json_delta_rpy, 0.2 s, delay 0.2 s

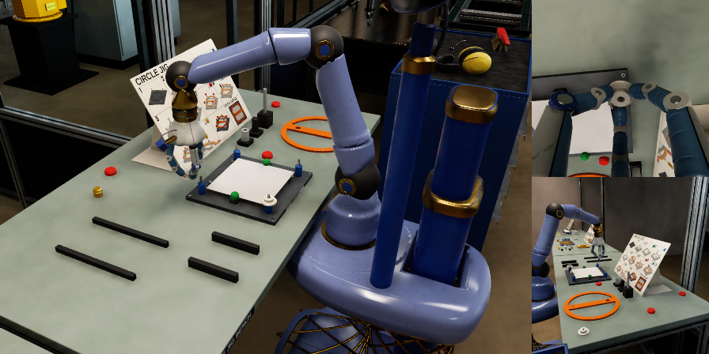R 456 156 90, 1 0 -100, 81 -58 0, 23, tips 0 -18 146, 18 10 147, -18 10 147. Base. Camera -185 1050 747, 36 -77 -53, -90 -43 0

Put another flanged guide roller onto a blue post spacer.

{"arm": {"position": {"x": -1.7, "y": -2.9, "z": -1.5}, "grip": 0.06, "thumb": {"thumb_x": 0.0, "thumb_y": 2.0, "thumb_z": -1.0}, "index": {"index_x": -2.5, "index_y": -1.5, "index_z": -2.5}, "middle": {"middle_x": 2.5, "middle_y": -1.0, "middle_z": -2.5}}}
